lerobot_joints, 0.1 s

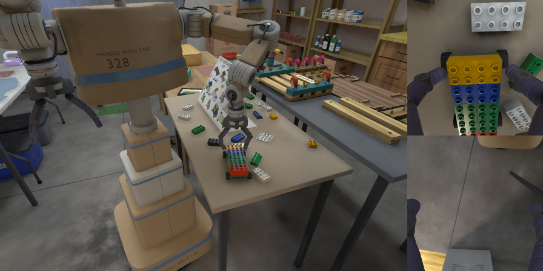R joints -41 144 58 126 -67 29 85, 319 -260 306, 0 0 -100, 0 100 0, 126, tips 0 -74 146, 0 74 147. L joints 84 39 -112 109 -66 -14 38, 331 275 56, 1 0 -100, 50 87 1, 70, tips 0 44 145, 0 -42 146. Torso joints 531. Base. Camera 933 -205 604, -73 41 -54, 50 86 -3
{"right_j1.pos": -41.5, "right_j2.pos": 143.7, "right_j3.pos": 57.8, "right_j4.pos": 126.0, "right_j5.pos": -66.9, "right_j6.pos": 29.1, "right_j7.pos": 84.9, "right_grip.pos": 100, "right_thumb_x.pos": 0.0, "right_thumb_y.pos": -74.4, "right_thumb_z.pos": 146.1, "right_index_x.pos": 0.0, "right_index_y.pos": 73.7, "right_index_z.pos": 146.7, "left_j1.pos": 84.3, "left_j2.pos": 39.0, "left_j3.pos": -112.4, "left_j4.pos": 108.5, "left_j5.pos": -66.2, "left_j6.pos": -13.7, "left_j7.pos": 37.9, "left_grip.pos": 55, "left_thumb_x.pos": 0.0, "left_thumb_y.pos": 44.0, "left_thumb_z.pos": 145.2, "left_index_x.pos": 0.0, "left_index_y.pos": -42.3, "left_index_z.pos": 146.0, "t1.pos": 531.2, "forward.pos": 0.0, "left.pos": 0.0, "turn_left.pos": 0.0}

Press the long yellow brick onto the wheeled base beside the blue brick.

{"right_j1.pos": -41.5, "right_j2.pos": 143.7, "right_j3.pos": 57.8, "right_j4.pos": 126.1, "right_j5.pos": -66.9, "right_j6.pos": 29.1, "right_j7.pos": 85.0, "right_grip.pos": 100, "right_thumb_x.pos": 0.0, "right_thumb_y.pos": -74.4, "right_thumb_z.pos": 146.1, "right_index_x.pos": 0.0, "right_index_y.pos": 73.6, "right_index_z.pos": 146.8, "left_j1.pos": 87.4, "left_j2.pos": 41.9, "left_j3.pos": -111.3, "left_j4.pos": 113.3, "left_j5.pos": -69.2, "left_j6.pos": -12.2, "left_j7.pos": 39.9, "left_grip.pos": 60, "left_thumb_x.pos": 0.0, "left_thumb_y.pos": 46.5, "left_thumb_z.pos": 145.6, "left_index_x.pos": 0.0, "left_index_y.pos": -46.0, "left_index_z.pos": 146.5, "t1.pos": 531.3, "forward.pos": -0.2, "left.pos": 0.0, "turn_left.pos": 0.0}
